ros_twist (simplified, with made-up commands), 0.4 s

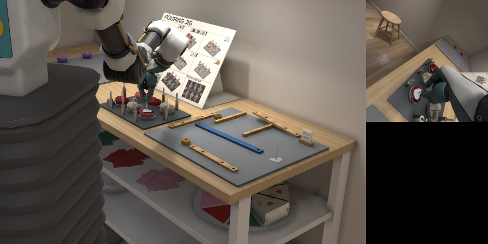R 583 -94 883, 0 1 -100, 39 92 1, 0, tips 15 39 125, 17 54 126, 6 44 71, -10 41 63, -22 39 57. Base. Camera -910 -623 1447, 89 24 -38, 27 -96 1

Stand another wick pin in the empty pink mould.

twist: {linear: {x: -0.001, y: 0.000, z: -0.006}, angular: {x: 0.09, y: -0.08, z: -0.04}}
gripper: {position: 0.000}
thumb: {thumb_x: 0.000, thumb_y: 0.000, thumb_z: 0.000}
index: {index_x: 0.000, index_y: 0.000, index_z: 0.000}
middle: {middle_x: 0.000, middle_y: 0.000, middle_z: 0.000}
ring: {ring_x: 0.000, ring_y: 0.000, ring_z: 0.000}
little: {little_x: 0.000, little_y: 0.000, little_z: 0.000}
cmd_vel: {linear: {x: 0.000, y: 0.000}, angular: {z: 0.000}}
